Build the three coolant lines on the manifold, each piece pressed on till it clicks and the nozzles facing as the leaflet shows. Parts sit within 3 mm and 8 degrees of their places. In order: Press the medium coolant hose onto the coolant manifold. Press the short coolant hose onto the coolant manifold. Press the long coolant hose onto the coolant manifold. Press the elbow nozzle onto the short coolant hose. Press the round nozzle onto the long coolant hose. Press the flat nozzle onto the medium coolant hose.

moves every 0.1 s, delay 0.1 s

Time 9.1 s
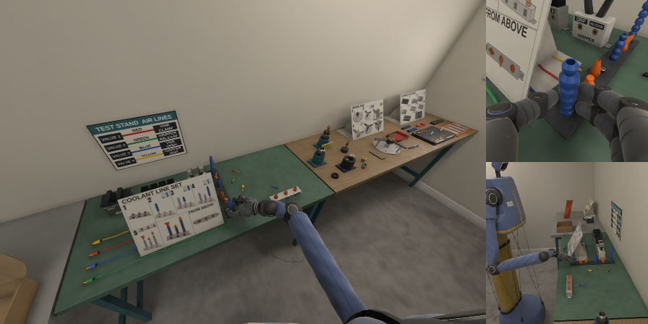C542 R482706390426554540547500588026t500475676i515524678m485524678e593691260

Rt500505500i500495500m500495500
Rt500502500i500495500m500495500
Rt500503499i500498499m500498499
Rt500511496i500493497m500493497
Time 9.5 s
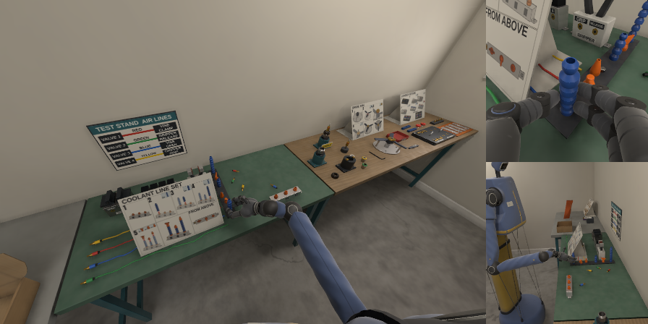C542 R482706390426554540548500588019t500478677i515520679m485520679e593691260

Rt500518492i500488495m500488495
Rt500519492i500486495m500486495
Rt500519492i500486495m500485495
hold
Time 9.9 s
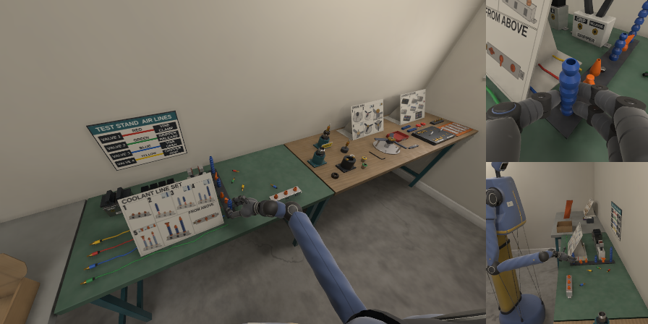C542 R482706390426554540548500588016t500480676i515519678m485519678e593691260

hold
R499486499
R500474500e501498510
R504471501500501499500
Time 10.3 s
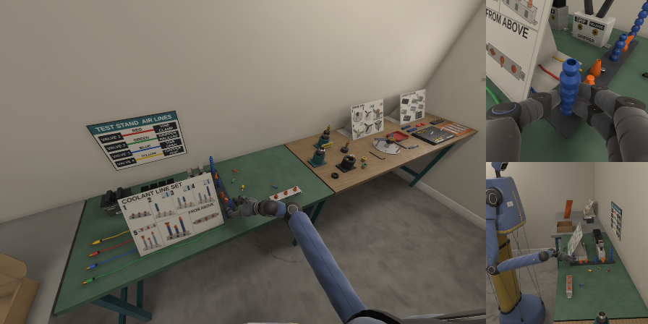C542 R482702390426554540548500588016t500480676i515519678m485519678e594691262

R511472502
R524475505500502500500
R536478508501504500500
R542481508501505500500
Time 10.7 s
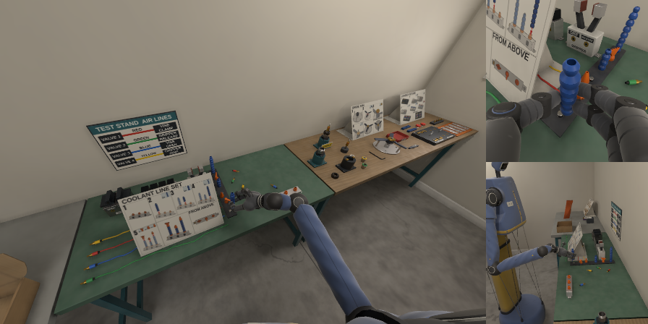C542 R491691392428555543551499586016t500480676i515519678m485519678e601688265

R544483509500505500500
R544484511500506500500
R543486512501507499500
R543487512500508499500
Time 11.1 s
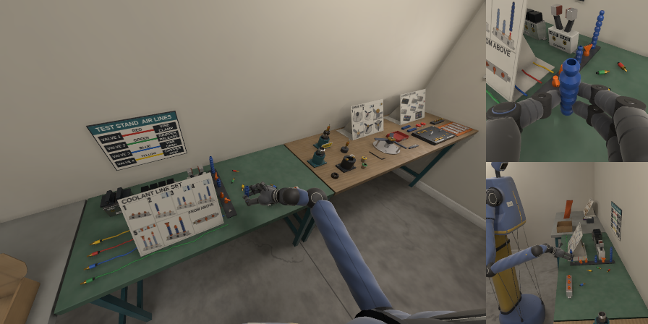C542 R510684397432554549558499581016t500480676i515519678m485519678e612684264

R543488513500509499500e516493494
R544490514500510499500
R544492514499511500500
R544494514498510501500
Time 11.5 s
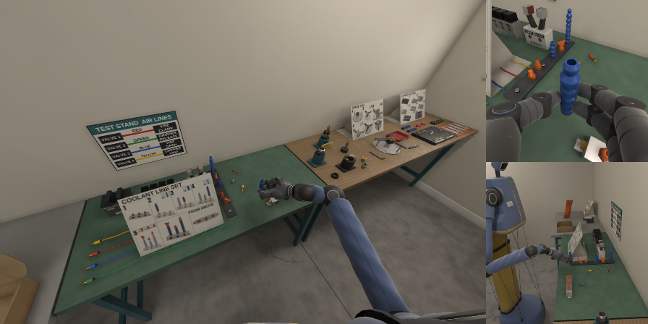C542 R531680404440555558569499572016t500480676i515519678m485519678e619681261

R541497513498509501500
R530503509499507500500
R518508505499504500500
R508505502500502500500
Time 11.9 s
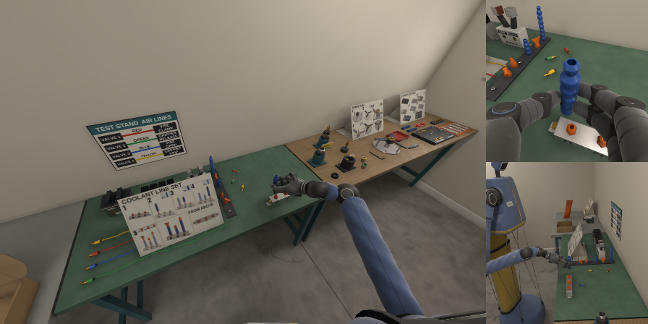C542 R547680409446556563577502564016t500480676i515519678m485519678e623679259

hold
R499499498
hold
hold
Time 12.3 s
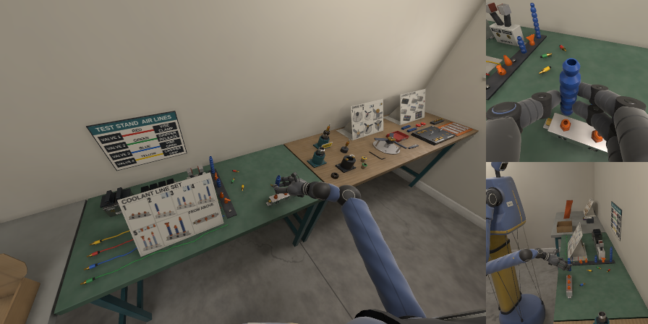C542 R548682409447556564578502563016t500480676i515519678m485519678e623679258

hold
R500509496500500499500
R502518493
R502518494
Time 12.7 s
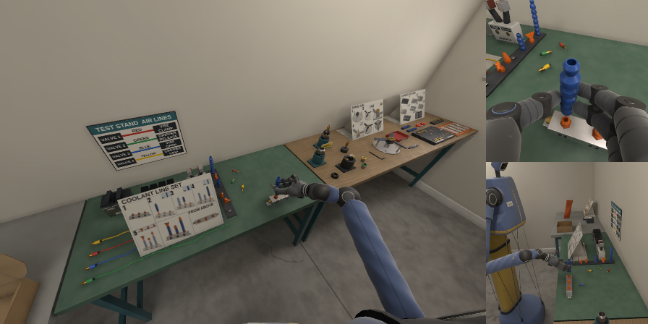C542 R549686408447557563578502563016t500480676i515519678m485519678e622680255

R501514496
R500512498
R499510498
R499510498
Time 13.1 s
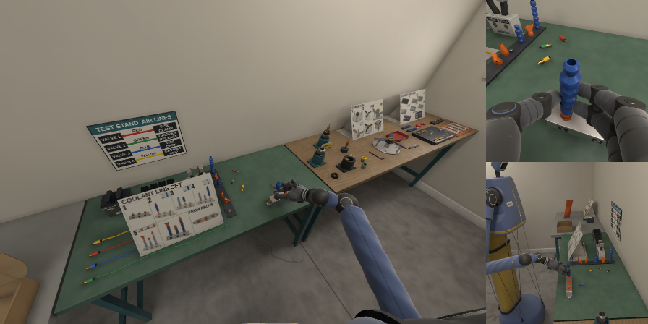C542 R549692407447557563578502563016t500480676i515519678m485519678e621681252

R499510499500500499500
R499509499
R499508499
R499509499
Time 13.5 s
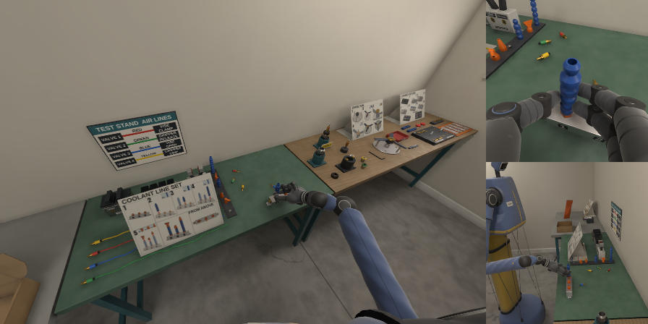C542 R549695408447556564578501563016t500481676i515519678m485519678e620682251

R499508499
hold
hold
R499501499
R499496499
